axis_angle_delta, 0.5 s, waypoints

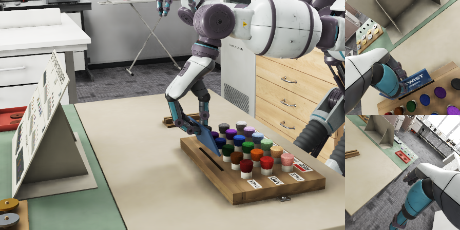R 471 -365 1156, 0 0 -100, 100 0 0, 119, tips 21 -14 152, 30 130 154, 6 130 155. L 931 377 969, -26 16 -95, -92 25 30, 1, tips 21 -45 153, 33 -66 155, 9 -67 154. Base. Camera 1621 1327 1366, -52 -80 -30, -83 55 -4

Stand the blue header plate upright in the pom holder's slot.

right position: -0.1 0.2 0.1; rotation: -0.90 -0.43 -0.12 0.1; thumb: 0.0 0.0 0.0; index: 0.0 0.0 0.0; middle: 0.0 0.0 0.0
left position: -1.0 0.4 -1.6; rotation: -0.47 -0.85 -0.24 0.9; gripper: 0.0; thumb: 0.2 -1.5 -0.5; index: -0.1 0.7 -0.3; middle: -0.1 0.6 -0.3
base: 0.0 0.0 0.0
